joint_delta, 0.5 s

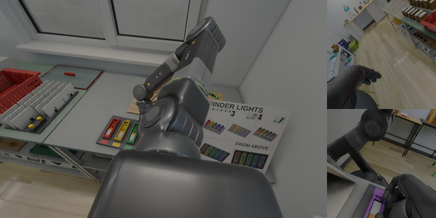R joints 50 110 -94 122 -54 60 85, 87 -389 56, -33 2 -94, 7 100 0, 15, tips 17 27 107, 17 69 108, 6 43 74, -10 40 66, -21 39 59. L joints 113 25 -57 78 69 -111 45, 517 139 524, 0 0 -100, -100 0 0, 96, tips 15 12 123, 21 -106 124, 4 -106 125, -13 -107 122, -28 -104 102. Torso joints 291. Base. Head -81 47. Camera 23 -81 601, 7 -67 -74, -99 -15 4

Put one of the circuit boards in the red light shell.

R567493534319582513461497t500500499i501495499m500500501r500500500l500500500 L499501500501500500501500 B500500500
